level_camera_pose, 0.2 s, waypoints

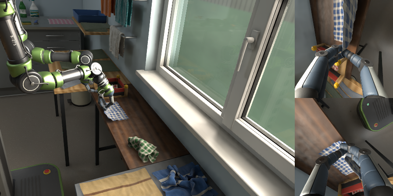R -170 716 1144, 1 100 0, -100 1 10, 0, tips 0 0 143, 12 -2 144, -12 8 147. L -250 705 1321, 51 83 23, -75 56 -35, 0, tips 0 3 144, 12 -3 146, -12 -4 146. Base. Camera 822, 5 48 88, 99 -10 0
R458679536501600500400501510000t500500500i500500500m500500500 L437676580551583523425556465000t500500500i500500500m500500500 B500500500

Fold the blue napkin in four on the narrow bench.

R460679538499600501400499510000t500526481i500481489m500472485 L440676582550584523424555465000t500471480i500524486m500525486
